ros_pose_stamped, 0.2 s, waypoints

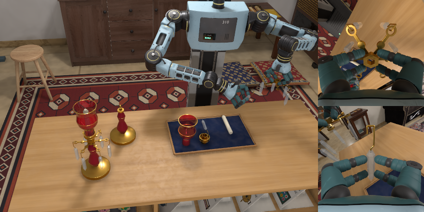R 460 135 171, 23 89 -39, 90 -35 -27, 12, tips 19 -14 108, 19 14 108, -19 14 108, -19 -14 108. L 397 277 232, -1 0 -100, 69 72 0, 21, tips 19 19 109, 19 -19 110, -19 -19 109, -19 19 109. Base. Camera 1699 -316 1118, -78 0 -62, 0 100 1
right_pose: {position: {x: 0.4602, y: 0.1349, z: 0.1710}, orientation: {x: -0.726, y: -0.409, z: -0.383, w: 0.398}}
right_gripper: {position: 0.0118}
right_thumb: {thumb_x: 0.0186, thumb_y: -0.0141, thumb_z: 0.1084}
right_index: {index_x: 0.0186, index_y: 0.0140, index_z: 0.1081}
right_middle: {middle_x: -0.0186, middle_y: 0.0139, middle_z: 0.1080}
right_ring: {ring_x: -0.0186, ring_y: -0.0141, ring_z: 0.1081}
left_pose: {position: {x: 0.3975, y: 0.2775, z: 0.2317}, orientation: {x: -0.373, y: -0.928, z: 0.000, w: 0.005}}
left_gripper: {position: 0.0213}
left_thumb: {thumb_x: 0.0186, thumb_y: 0.0188, thumb_z: 0.1094}
left_index: {index_x: 0.0186, index_y: -0.0187, index_z: 0.1095}
left_middle: {middle_x: -0.0186, middle_y: -0.0190, middle_z: 0.1089}
left_ring: {ring_x: -0.0186, ring_y: 0.0189, ring_z: 0.1087}
base: {forward: 0.0000, left: 0.0000, turn_left: 0.000}

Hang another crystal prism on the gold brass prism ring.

right_pose: {position: {x: 0.4628, y: 0.2015, z: 0.1843}, orientation: {x: -0.619, y: -0.430, z: -0.499, w: 0.427}}
right_gripper: {position: 0.0078}
right_thumb: {thumb_x: 0.0186, thumb_y: -0.0124, thumb_z: 0.1078}
right_index: {index_x: 0.0186, index_y: 0.0120, index_z: 0.1072}
right_middle: {middle_x: -0.0186, middle_y: 0.0118, middle_z: 0.1072}
right_ring: {ring_x: -0.0186, ring_y: -0.0119, ring_z: 0.1072}
left_pose: {position: {x: 0.3974, y: 0.2777, z: 0.2321}, orientation: {x: -0.374, y: -0.928, z: 0.000, w: 0.006}}
left_gripper: {position: 0.0068}
left_thumb: {thumb_x: 0.0186, thumb_y: 0.0109, thumb_z: 0.1039}
left_index: {index_x: 0.0196, index_y: -0.0057, index_z: 0.0996}
left_middle: {middle_x: -0.0176, middle_y: -0.0070, middle_z: 0.1009}
left_ring: {ring_x: -0.0176, ring_y: 0.0070, ring_z: 0.1007}
